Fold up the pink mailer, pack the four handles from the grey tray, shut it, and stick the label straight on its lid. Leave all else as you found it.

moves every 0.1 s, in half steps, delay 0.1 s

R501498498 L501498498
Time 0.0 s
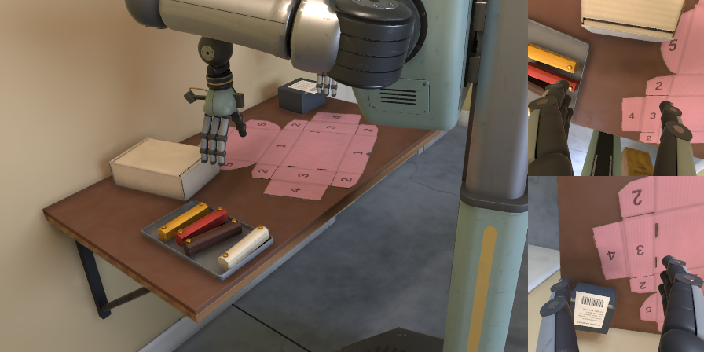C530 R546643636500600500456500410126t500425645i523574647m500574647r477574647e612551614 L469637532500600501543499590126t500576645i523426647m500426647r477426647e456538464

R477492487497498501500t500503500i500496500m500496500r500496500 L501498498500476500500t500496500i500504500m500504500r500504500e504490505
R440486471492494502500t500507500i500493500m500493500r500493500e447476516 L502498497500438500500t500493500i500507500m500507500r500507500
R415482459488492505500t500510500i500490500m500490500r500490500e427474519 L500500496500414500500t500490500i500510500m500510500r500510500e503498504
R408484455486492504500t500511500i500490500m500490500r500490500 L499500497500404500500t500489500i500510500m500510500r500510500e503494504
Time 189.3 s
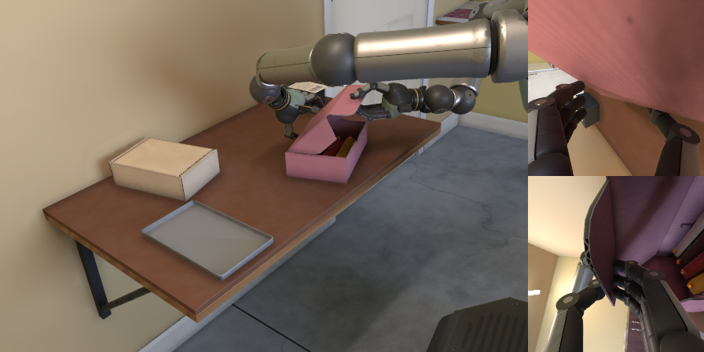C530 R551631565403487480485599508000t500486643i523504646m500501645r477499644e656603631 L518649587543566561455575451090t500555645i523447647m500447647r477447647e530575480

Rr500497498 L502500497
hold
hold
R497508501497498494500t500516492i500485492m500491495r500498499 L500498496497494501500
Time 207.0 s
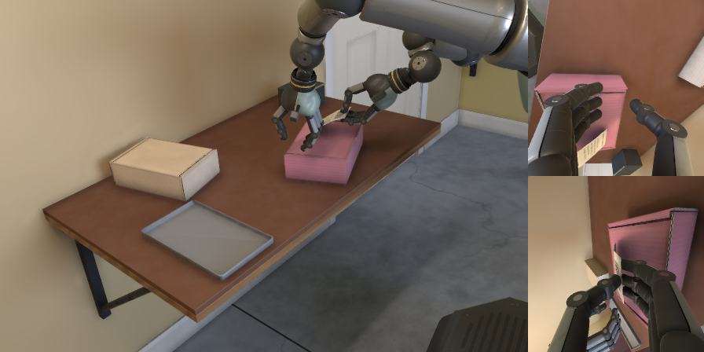C530 R546640574422555531551584479000t500499642i523514646m500511645r477515647e637617614 L510641544485597519407479530040t500530645i523472647m500472646r477472647e531539464

R497520460e472442530
R502528480e470418545
R505524496500498500500e474424538
R504514500e482448524
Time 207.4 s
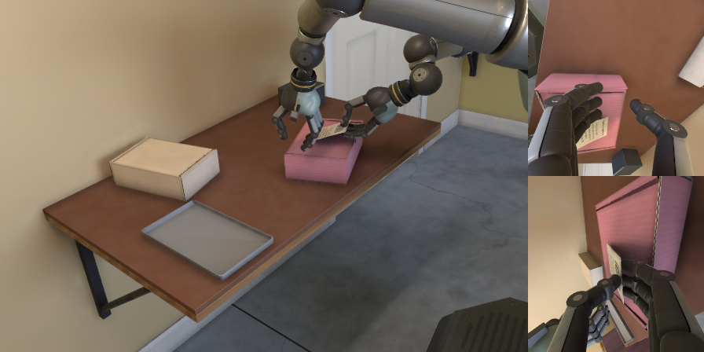C530 R544647565422556529552583481000t500499642i523514646m500511645r477515647e633611616 L510641544485597519407479530040t500530645i523472647m500472646r477472647e531539464

R503506499
R503500499
hold
hold
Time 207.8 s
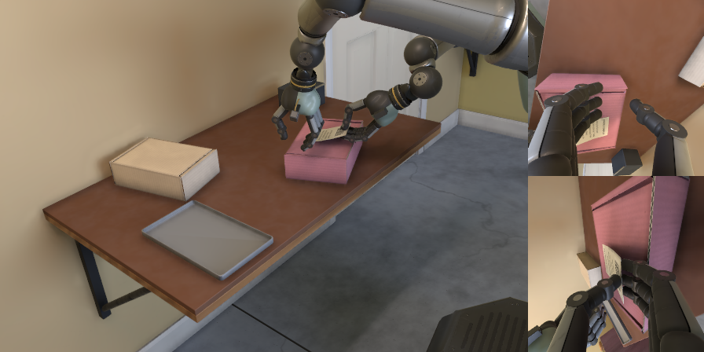C530 R544648565422556528553583481000t500499642i523514646m500511645r477515647e630604619 L510641544485597520407479530040t500530645i523472647m500472646r477472647e531539464

hold
hold
R504496497
hold
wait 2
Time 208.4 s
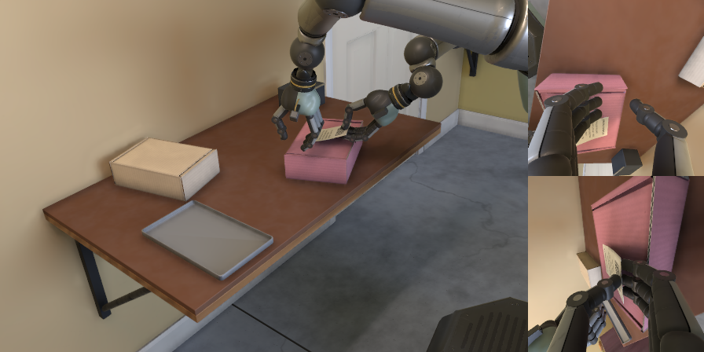C530 R545648565422556528553583481000t500499642i523514646m500511645r477515647e631605619 L510641544485597520407479530040t500530645i523472647m500472646r477472647e531539464

L514502540495500502500
L525506583488498500500
L532508603486498501500e536510637
L533508596486498504500
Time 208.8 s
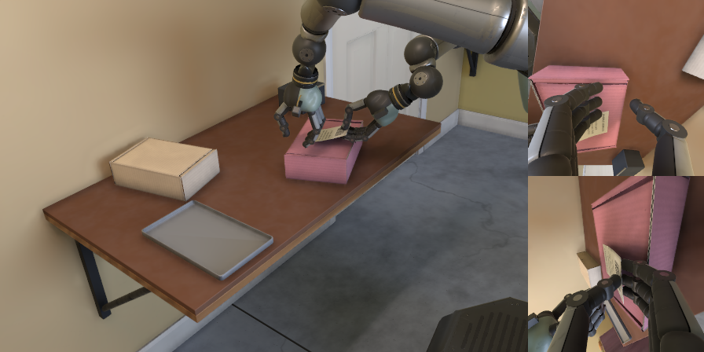C530 R544648564422556528553583482000t500499642i523514646m500511645r477515647e631605619 L512642553485598516407480530040t500530645i523472647m500472646r477472647e533540475

L529510580489498503500
L523516561493500501500
L513520539495500502500
L507524520
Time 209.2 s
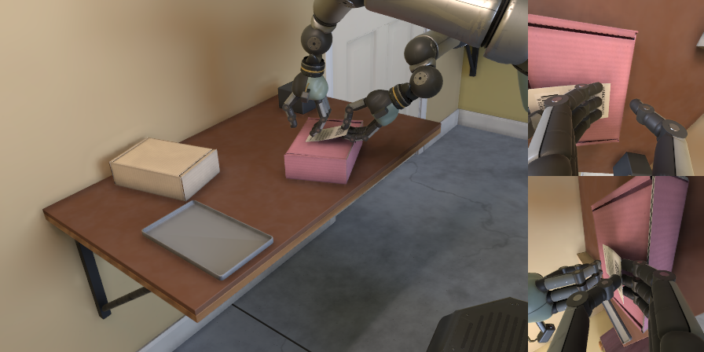C530 R545648565422556528553583481000t500499642i523514646m500511645r477515647e631605619 L518645571484598507407482531040t500530645i523472647m500472646r477472647e541544498

L505528507
L502528501500500500500
L499518497i500499500
L499518497
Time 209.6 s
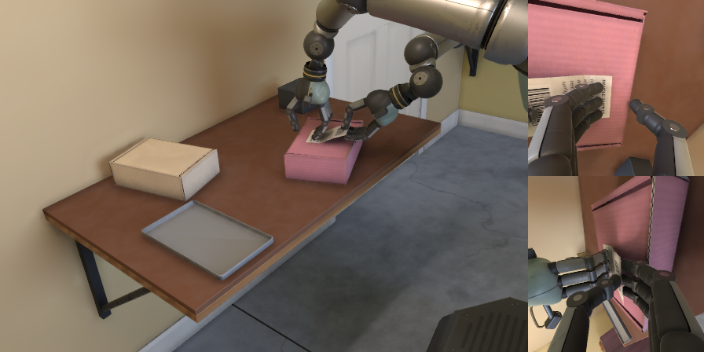C530 R545648565422556528553583481000t500499642i523514646m500511645r477515647e630604619 L519650574483598505407483531040t500530645i523473646m500473646r477473646e544548503

L498518499m500499501
Lr500498501
Li500497501m500498502r500498502
hold
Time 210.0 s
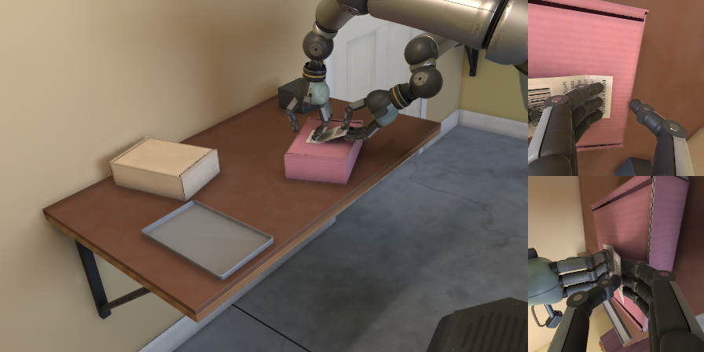C530 R545648565422556528553583481000t500499642i523514646m500512645r477515647e630604619 L519650574484599505406484531039t500530645i523473646m500473645r477473645e544548503

Rt500491502m500499500
Rt500484502 Li500497501m500498502r500497502
Rt500487501 Li500496501
Rt500485501m500501500 Li500496502r500497503
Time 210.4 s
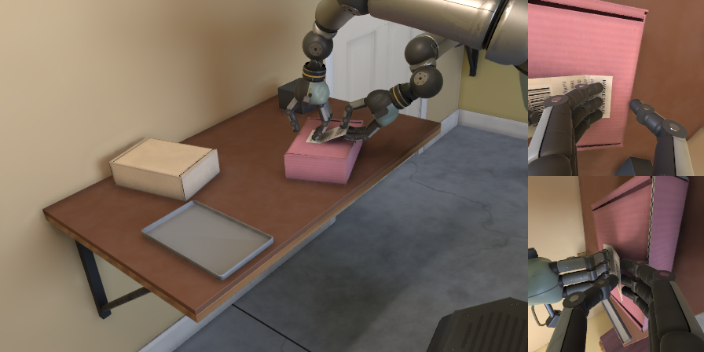C530 R545648565422556528553583481002t500491643i523514646m500511645r477515647e630604619 L519650574484599505406484531039t500530645i523473646m500473646r477473646e544548503

Rt500482502m500500499 Lm500497503
Rt500483502
Rt500488501 Lm500497502r500497502
Rm500499500 Li500496501
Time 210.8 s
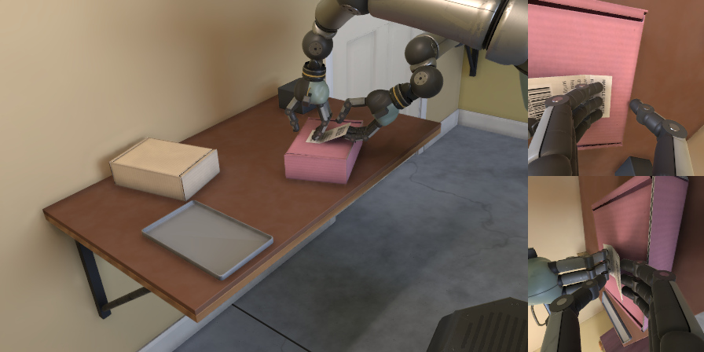C530 R545648565422556528553583481020t500474645i523514646m500512645r477515647e630604619 L518650574485599505406484531040t500530645i523473647m500473647r477473647e544548503

Rm500499500 Lr500496502
Rt500499500
hold
hold
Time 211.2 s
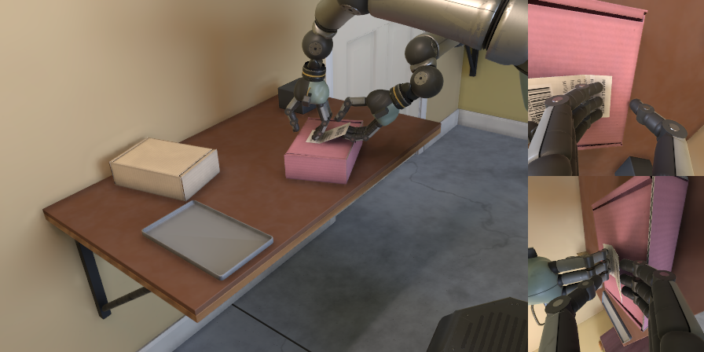C530 R545648565422556528553583481024t500470645i523514646m500512645r477515647e630604619 L518650574485599505406484531040t500530645i523472647m500473647r477473647e544548503

Lm500496501
Lr500496501
R497500501
Li500496500r500495501
hold
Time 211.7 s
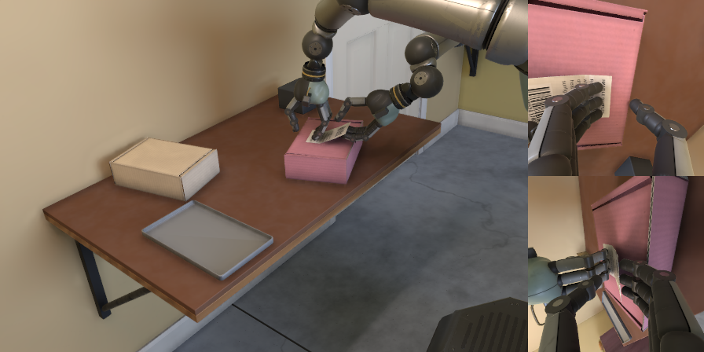C530 R545648565422556528553583481024t500470645i523514646m500512645r477515647e630604619 L518650574485599505406484531040t500530645i523472647m500472647r477472647e544548503

R500500500
hold
hold
R505500498
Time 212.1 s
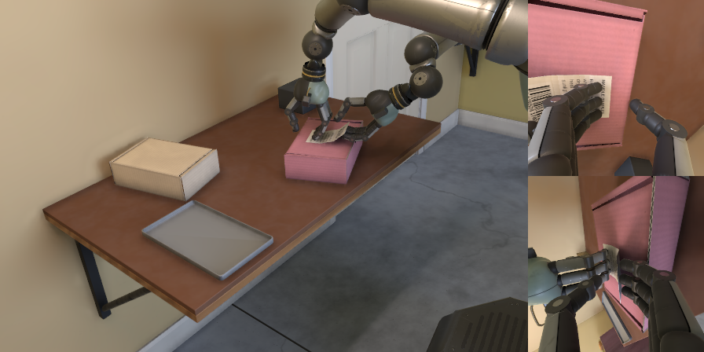C530 R544648565422556528553583481024t500470645i523514646m500512645r477515647e630603619 L518650574484599505406483531040t500530645i523471646m500472646r477472646e544548503

R509500496
R512498495 Li500497501
R512498495t500499500
R514498496t500497500
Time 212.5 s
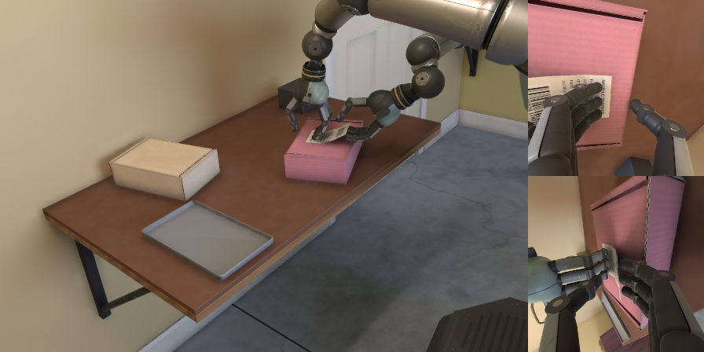C530 R546648564422556528553583482024t500470645i523514646m500512645r477515647e632606619 L518650574484599505406484531040t500530645i523471646m500472646r477472646e544548503

R515498494t500496500
R518496492
R521494491
R518496492t500498500 Li500498501r500496502
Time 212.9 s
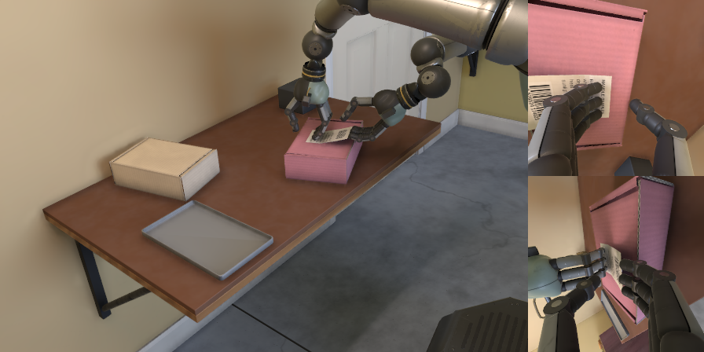C530 R549648563422556528553583481026t500468645i523514646m500512645r477515647e636613617 L518650574484599505406483531040t500530645i523471646m500472646r477472646e544548503

R514496496
hold
R501498498
hold
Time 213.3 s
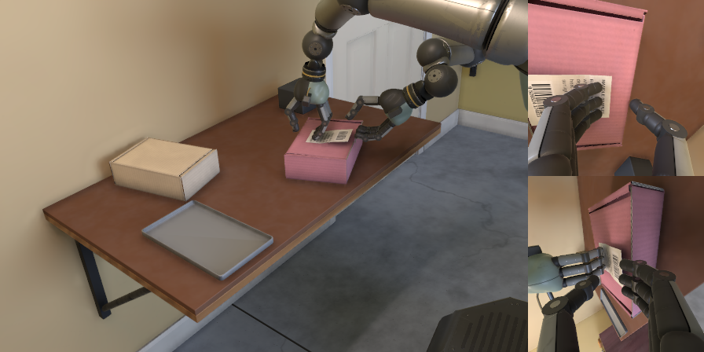C530 R553647562422556528553583481028t500466645i523514646m500512645r477515647e640618615 L518650574484599505406483531040t500530645i523472647m500472646r477472646e544548503

Lr500495502
R503500504 L501516498
R512498527499502502500 L501498498
R522496551 L505480496
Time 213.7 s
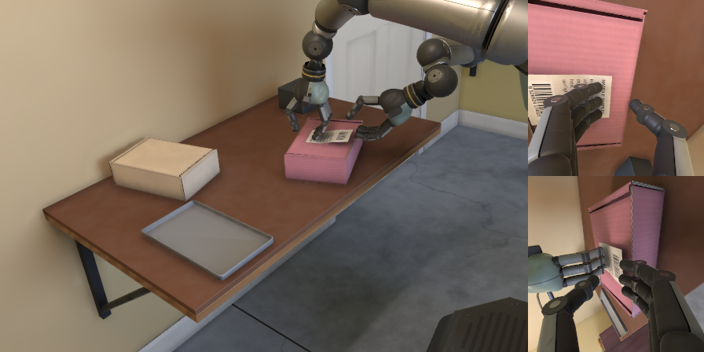C530 R553647562422556528553583481028t500466645i523514646m500512645r477515647e640618615 L518650574484599505406484531040t500530645i523472647m500472647r477472646e544548503

R524494559502504501500 L526474490i500500501
R524494555502504501500 L547476481i500502499m500502499r500501499
R521494553502504501500 L546490480i500502499r500504498
R512492557502504501500e484336541 L523504488
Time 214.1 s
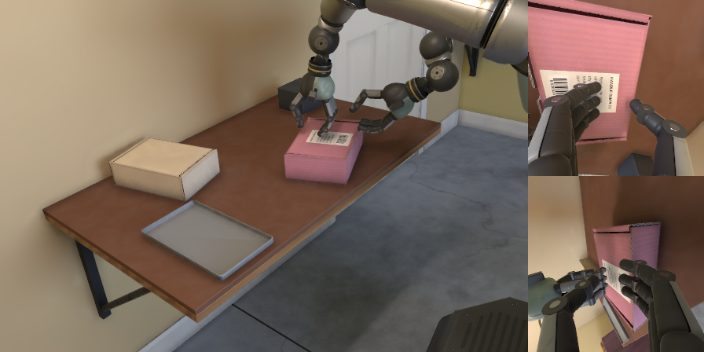C530 R557647574422555530551584480028t500466645i523514646m500512645r477515647e640600627 L523646572483598505407482531043t500530645i523470648m500469648r477468648e543544501

R509496558500504500500e496344528 L507518495e501506507
R507492570500506500500e511360518 L504526497m500501500r500501500
R506488584502508501500e520376509 L503530499
R502484595503510504500e540408511 L503524499
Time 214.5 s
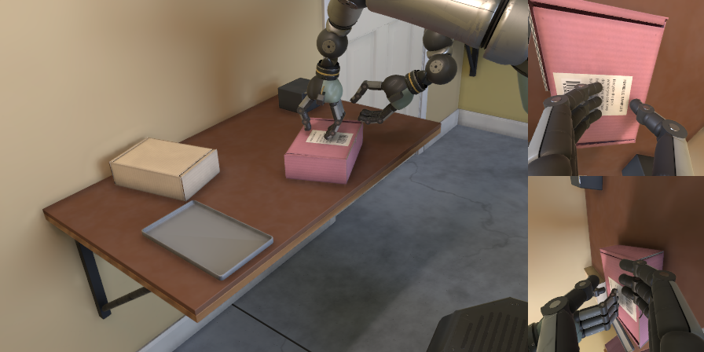C530 R559645588422553533549585479028t500466645i523514646m500512645r477515647e639568634 L526649571483598505407482531041t500530645i523472647m500471647r477472646e543545501

R496484597503510504500e567462519 L501518498
R495488591501510503500e578506525 L498502499
R495490582501508503500e574524523 L498480499i500498501m500498501r500497501
R497490551501506503500e548518513 L521470491m500498501r500497501
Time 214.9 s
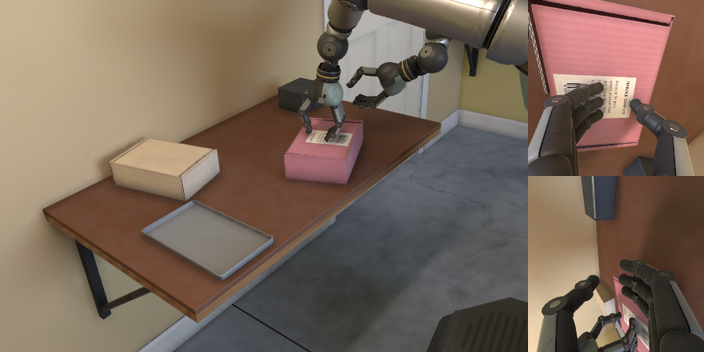C530 R559642606423551539546586477028t500466645i523514646m500512645r477515647e652557637 L527650571484599505407483531038t500530645i523474646m500474646r477474646e543546501

R500492516e520510505 L550472480m500499500r500499500
L548492476
L526512487
L509528496
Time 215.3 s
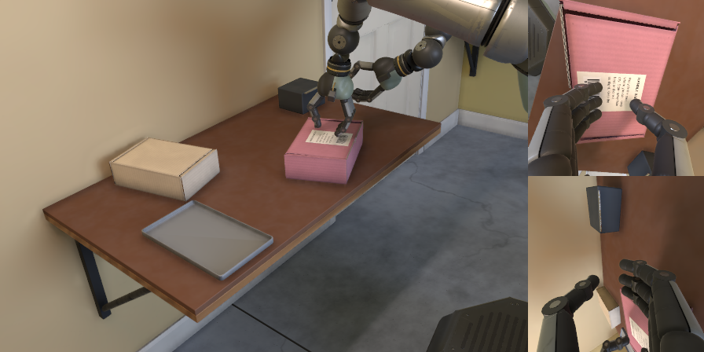C530 R558641616424550542544587476028t500466645i523514646m500512645r477515647e658560639 L534646568483598505407482531041t500530645i523472647m500472647r477472647e542542498

R500500500 L502534501
L501526498
hold
hold
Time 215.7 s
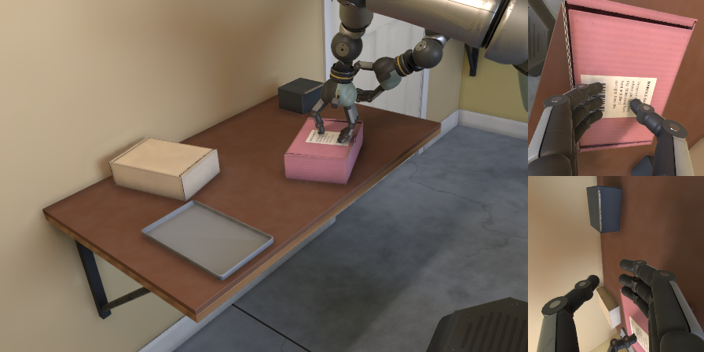C530 R558641616424550542544587476028t500466645i523514646m500512645r477515647e658559639 L535651568483598505407483531039t500530645i523473646m500473646r477473646e542544499

hold
Lr500497502
Li500497501
Rt500506500i500507500m500508501r500507500 Lt500501500i500496501m500495502r500495502
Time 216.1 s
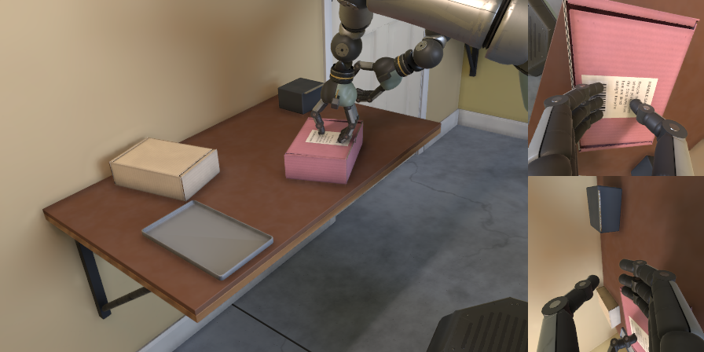C530 R558641616424550542544587476028t500466645i523514646m500512645r477515647e658559639 L535651568484599505406483531039t500530645i523474646m500474646r477474645e542545499

Rt500504500i500514500m500516501r500513500 L498502499t500505500i500491501m500491502r500491502
Rt500501500i500516500m500519501r500516500 L499486497t500508500i500486501m500486502r500486502
Rt500495500i500516500m500517501r500515500 L501472498t500511500i500482500m500481500r500481501
Rt500491500i500514500m500515500r500514500 L500460496t500512501i500488500r500484500
